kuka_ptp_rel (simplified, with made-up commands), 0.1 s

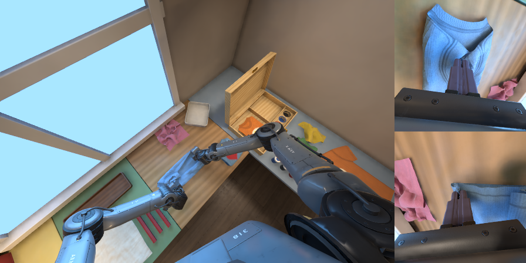R joints 47 28 -110 79 -7 -38 6, 443 -99 26, 47 17 -87, -82 -29 -50, 2. L joints 44 23 -116 94 -31 -73 70, 301 115 41, 47 17 -87, 82 29 50, 2. Torso joints 623. Base. Head -25 67. Camera 213 -24 952, 36 -17 -92, -42 -91 0

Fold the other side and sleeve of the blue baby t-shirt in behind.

R: PTP_REL {A1 0.12, A2 -0.23, A3 1.77, A4 -0.25, A5 -4.39, A6 0.26, A7 1.44}
R: GRIP(35.8)
L: PTP_REL {A1 -0.34, A2 0.69, A3 1.13, A4 0.26, A5 -0.80, A6 1.29, A7 -0.38}
L: GRIP(40.5)
